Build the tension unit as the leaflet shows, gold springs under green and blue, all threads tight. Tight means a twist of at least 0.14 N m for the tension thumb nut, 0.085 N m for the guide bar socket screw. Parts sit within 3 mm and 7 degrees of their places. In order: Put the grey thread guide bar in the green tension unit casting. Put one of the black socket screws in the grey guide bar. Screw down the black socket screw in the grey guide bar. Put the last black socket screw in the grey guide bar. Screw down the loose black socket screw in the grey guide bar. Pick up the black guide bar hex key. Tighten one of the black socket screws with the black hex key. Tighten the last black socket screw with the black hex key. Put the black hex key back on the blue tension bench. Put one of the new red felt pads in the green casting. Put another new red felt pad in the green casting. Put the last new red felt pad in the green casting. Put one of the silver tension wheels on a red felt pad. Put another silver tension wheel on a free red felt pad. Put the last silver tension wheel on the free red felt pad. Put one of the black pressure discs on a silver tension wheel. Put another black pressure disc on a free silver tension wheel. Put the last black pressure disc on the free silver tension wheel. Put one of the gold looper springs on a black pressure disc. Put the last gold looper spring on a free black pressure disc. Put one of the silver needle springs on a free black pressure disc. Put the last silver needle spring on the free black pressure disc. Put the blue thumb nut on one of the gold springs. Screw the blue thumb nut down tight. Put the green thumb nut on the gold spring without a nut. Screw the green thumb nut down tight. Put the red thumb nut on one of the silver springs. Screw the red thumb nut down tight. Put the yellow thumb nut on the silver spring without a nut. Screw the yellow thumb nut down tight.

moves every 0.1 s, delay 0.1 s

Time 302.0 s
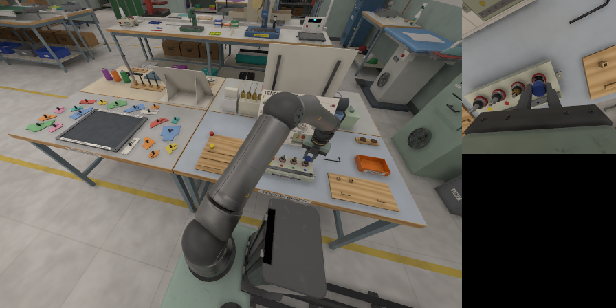C550 R598663377500600500579500439027e531561335

R500500501500555500500
R500500501500554500500
R500500501500554500500
R500500501500555500500
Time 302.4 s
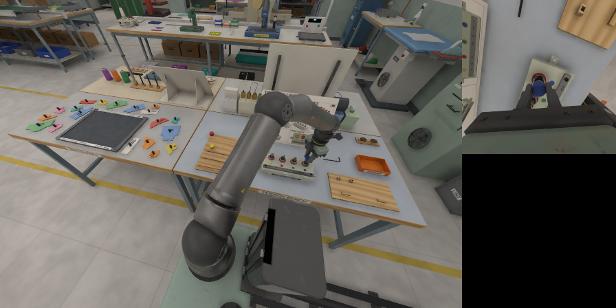C550 R598663377500600500508500400027e526563341

R500501501500555500500
R500501501500554500500
R500501501500554500500
R500501501500555500500
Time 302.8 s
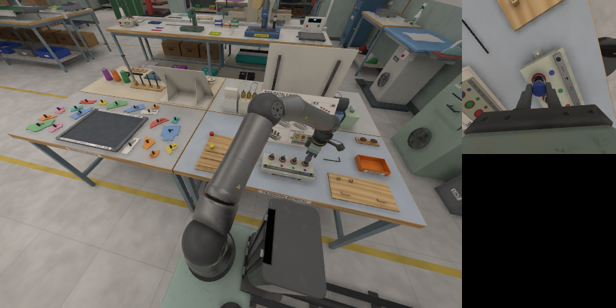C550 R598663377500600500432500427027e522567346

R500501501500555500500
R500501501500555500500
R500501501500554500500
R500501501500554500500
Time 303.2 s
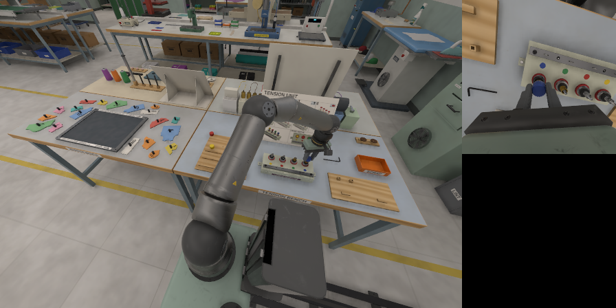C550 R598663377500600500400500502027e519571351

R500501501500553500500
R500501501500536500500
R500501501500514500500
hold
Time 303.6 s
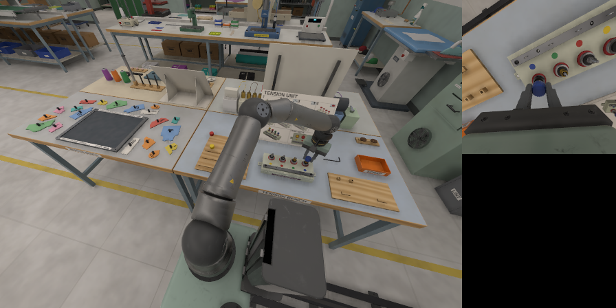C550 R599663377500600500420500560027e516575354

hold
R499501501500500500515
R499501501500500500506
hold
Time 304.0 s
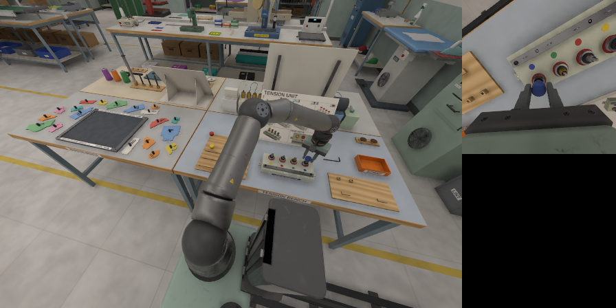C550 R598663377500600500421500561031e516575354

hold
R501500499500491500500
R500500500500470500500
R500499500500452500500
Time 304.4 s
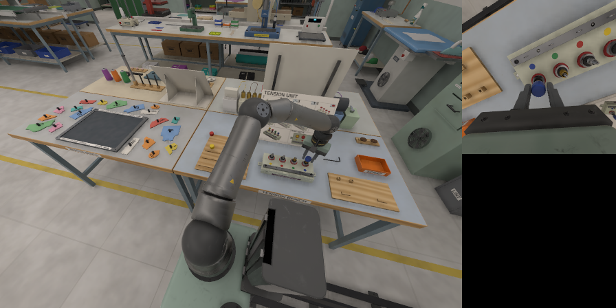C550 R598664377500600500414500551033e516575354

R500500499500446500500
R501500499500446500500
R500500500500446500500
R500499501500445500500
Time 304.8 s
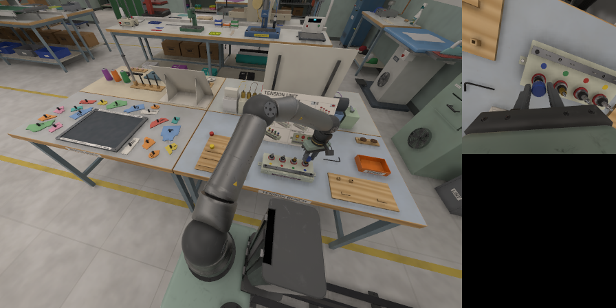C550 R598664377500600500404500473033e519570350

R500500500500445500500
R500500500500445500500
R500500499500446501500
R500499500500446501500
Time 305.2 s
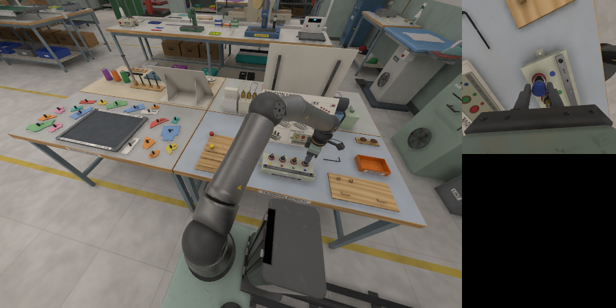C550 R598664377500600500456500410033e523566345

R500500500500446500500
R500499500500445500500
R500500500500445500500
R500500500500446500500
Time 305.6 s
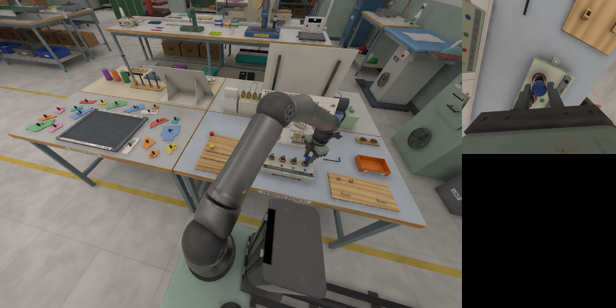C550 R598663377500600500536500407033e527563340

R500500500500446500500
R500500500500446500500
R500500500500445500500
R500499500500445500500
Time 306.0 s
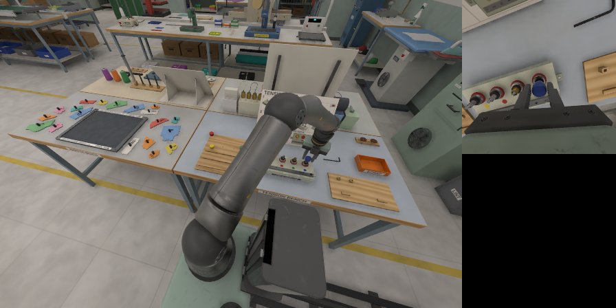C550 R598663377500600500593500464033e532561334

R500499500500446500500
R500500500500446500500
R500500500500445500500
R500500500500446500500
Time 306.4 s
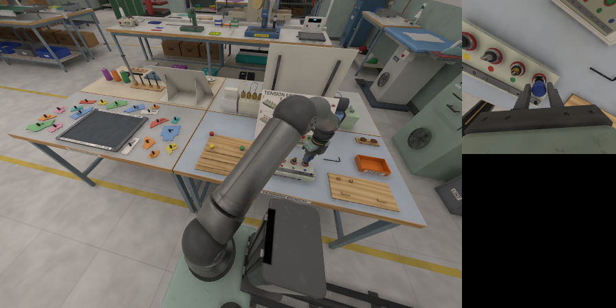C550 R598663377500600500589500545033e536559329

R500500500500446500500
R500500500500446500500
R500500500500446500500
R500500500500445500500
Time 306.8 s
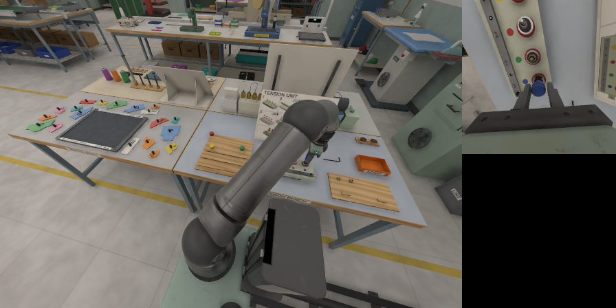C550 R598663377500600500527500596033e541559324

R500500500500445500500
R500500500500454500500
R500500500500476500500
hold
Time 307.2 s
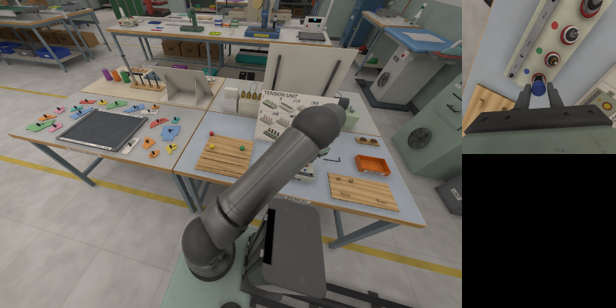C550 R598663377500600500457500590033e545560319

hold
R500500499500500501493
hold
R500500501501500500493
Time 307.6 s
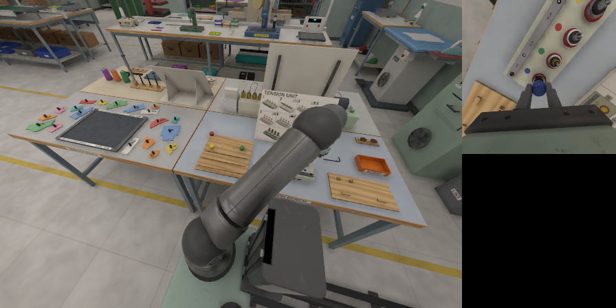C550 R598663377500600500455500589027e546560318

hold
R500500501500509500493
R500501501500530500500
R500501501500548500500
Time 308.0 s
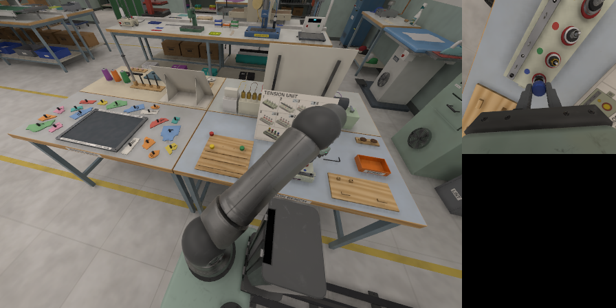C550 R598663377500600500465500594027e545560319

R500501501500554500500
R500501501500555500500
R500501501500555500500
R500501501500555500500
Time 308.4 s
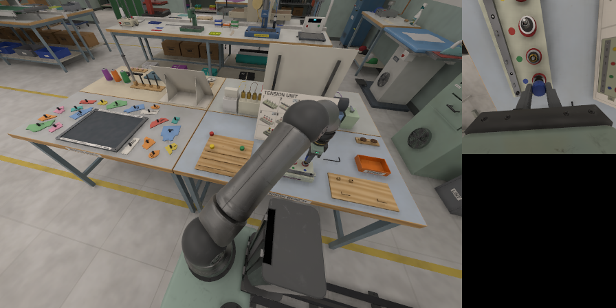C550 R598663377500600500544500590027e541559324

R500501501500554500500
R500501501500554500500
R500501501500555500500
R500501501500555500500
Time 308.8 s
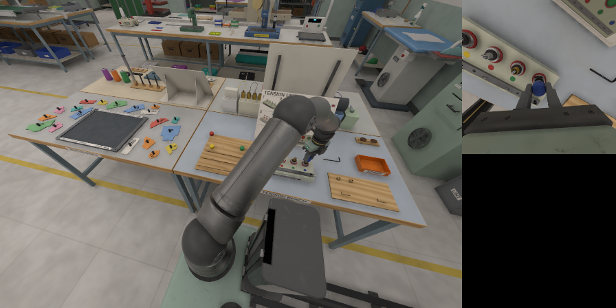C550 R598663377500600500596500528027e536559329

R500501501500555500500
R500501501500555500500
R500501501500554500500
R500501501500554500500
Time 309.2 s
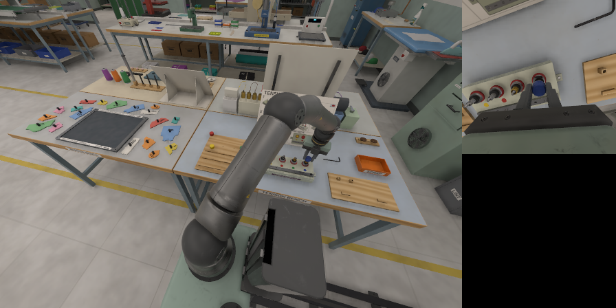C550 R598663377500600500590500456027e531561335

R499501501500555500500
R499501501500555500500
R499501501500554500500
R500501501500554500500
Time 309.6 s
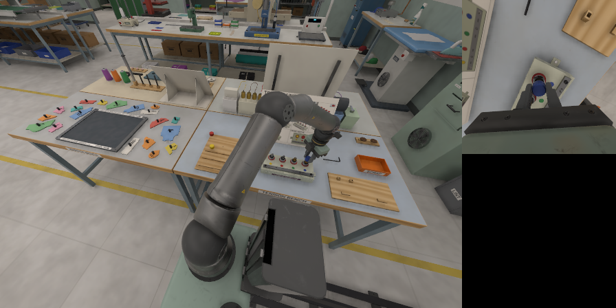C550 R598663377500600500518500402027e527563340

R500501501500555500500
R499501501500555500500
R499501501500555500500
R499501501500554500500
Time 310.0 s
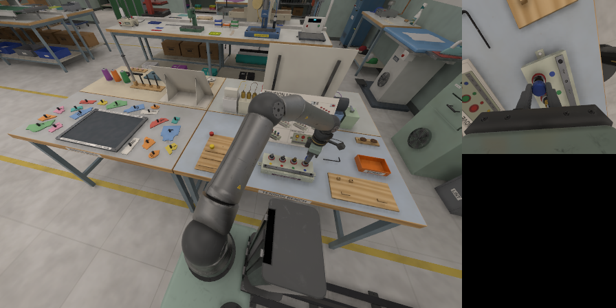C550 R598663377500600500439500420027e522566345

R499501501500554500500
R499501501500554500500
R500501501500555500500
R500501501500555500500
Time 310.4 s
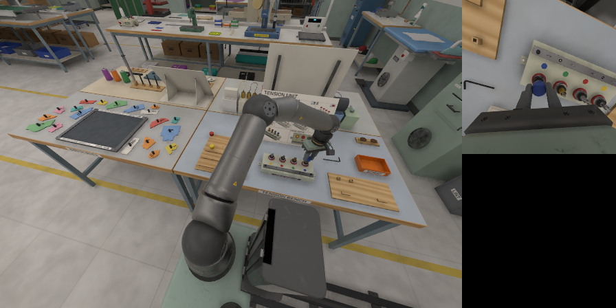C550 R598663377500600500400500491027e519570350

R500501501500555500500
R499501501500546500500
R500501501500525500500
hold
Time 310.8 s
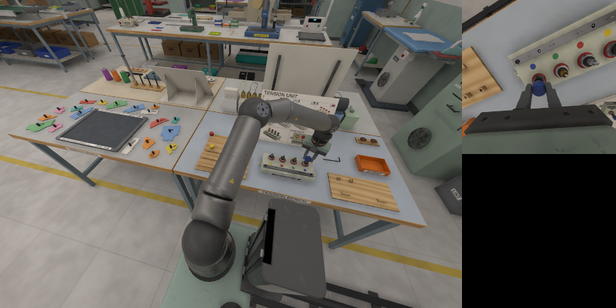C550 R598663377500600500419500559027e516575354

hold
R500500500500500500500
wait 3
R500500500500500500514
R500500500500500500506
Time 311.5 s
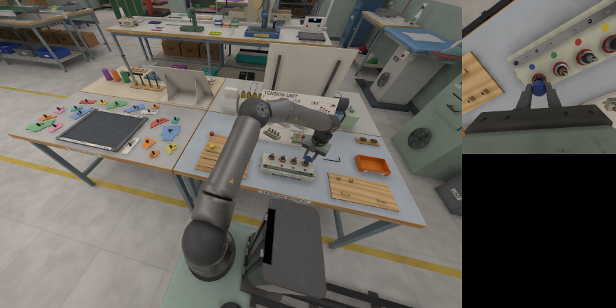C550 R598663377500600500421500561027e516575354

hold
R500500500500485500500
R500501501500462500500
R500501500500449500500
